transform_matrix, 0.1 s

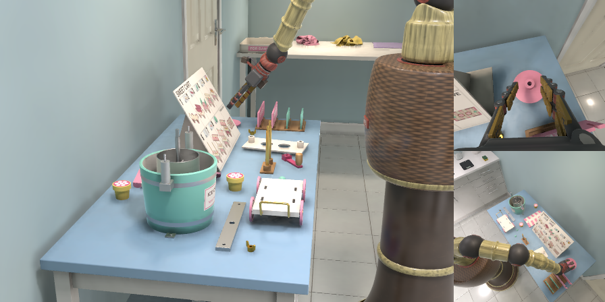R 617 -602 100, 60 -22 -77, -34 -94 0, 54. Base. Camera 543 1639 662, 4 -94 -33, -100 -5 0
matrix: 0.725 -0.336 0.601 0.617 -0.256 -0.942 -0.218 -0.602 0.639 0.004 -0.769 0.100; gripper: 0.054
base: 0.000 0.000 0.000

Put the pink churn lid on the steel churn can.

matrix: 0.725 -0.336 0.601 0.631 -0.256 -0.942 -0.218 -0.605 0.639 0.004 -0.769 0.071
